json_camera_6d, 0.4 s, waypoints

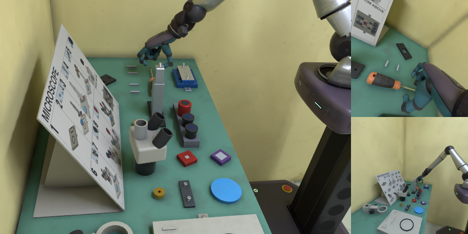R -72 -175 1214, -9 83 55, -99 -12 2, 34, tips 15 13 110, 15 81 111, 6 44 74, -10 40 66, -21 39 59. Base. Camera 637, 10 -80 -59
{"arm": {"position": [-0.072, -0.175, 1.214], "rotation": [-0.083, 0.546, -0.833, -0.992, -0.123, 0.018], "gripper": 0.034, "thumb": [0.015, 0.013, 0.110], "index": [0.015, 0.081, 0.111], "middle": [0.006, 0.044, 0.074], "ring": [-0.010, 0.040, 0.066], "little": [-0.021, 0.039, 0.059]}, "base": [0.000, 0.000, 0.000]}

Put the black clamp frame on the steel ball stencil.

{"arm": {"position": [-0.245, -0.143, 1.181], "rotation": [-0.541, 0.301, -0.785, -0.818, -0.404, 0.409], "gripper": 0.034, "thumb": [0.015, 0.013, 0.110], "index": [0.015, 0.080, 0.112], "middle": [0.006, 0.044, 0.074], "ring": [-0.010, 0.041, 0.066], "little": [-0.021, 0.039, 0.059]}, "base": [0.000, 0.000, 0.000]}
